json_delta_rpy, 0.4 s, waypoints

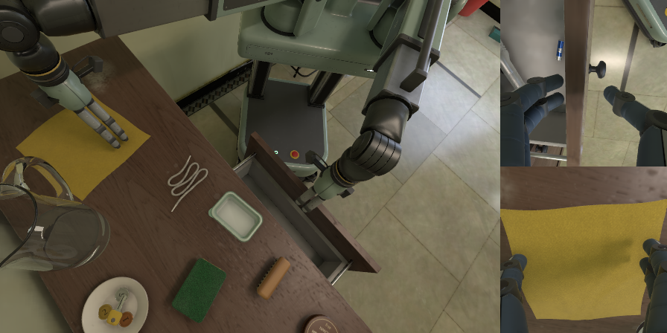R 462 -597 259, 0 1 -100, 52 86 1, 126, tips 0 -75 146, 12 74 147, -12 74 147. L 560 -67 186, 6 -6 -100, -71 70 -9, 45, tips 0 32 145, 12 -30 147, -12 -30 147. Camera 726 -295 759, -37 10 -92, -7 99 14

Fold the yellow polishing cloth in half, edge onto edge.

{"right": {"position": {"x": -0.1, "y": 0.0, "z": -0.5}, "rotation": {"roll": -0.1, "pitch": -0.1, "yaw": 0.4}}, "left": {"position": {"x": -26.5, "y": 26.6, "z": -1.0}, "grip": 0.33, "thumb": {"thumb_x": 0.0, "thumb_y": 0.2, "thumb_z": 0.3}, "index": {"index_x": 0.0, "index_y": -0.7, "index_z": 0.1}, "middle": {"middle_x": 0.0, "middle_y": -0.7, "middle_z": 0.1}}}
